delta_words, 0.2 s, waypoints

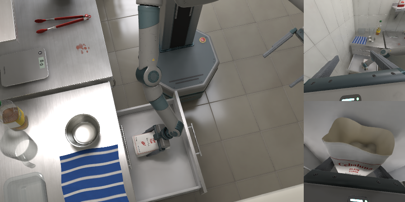R 6 1826 428, -58 80 -15, 24 0 -97, 113. L 470 1022 513, -73 48 -49, -58 -4 82, 128. Camera 2319, 2 93 36, 100 -2 0

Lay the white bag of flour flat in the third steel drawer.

R right 1 down 6 near 1 tipaway 0 close 10 L away 1 tipaway 0
